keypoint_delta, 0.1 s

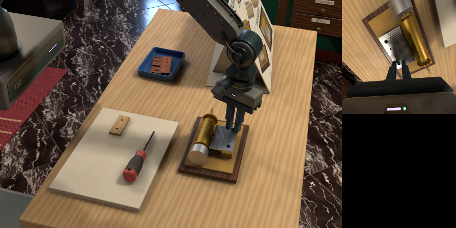R 192 838 1126, -1 100 0, -79 -1 61, 13. Base. Camera 898, 2 58 81, 100 -4 0

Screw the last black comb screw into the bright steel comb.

R499500500509500516495500484 B500500500
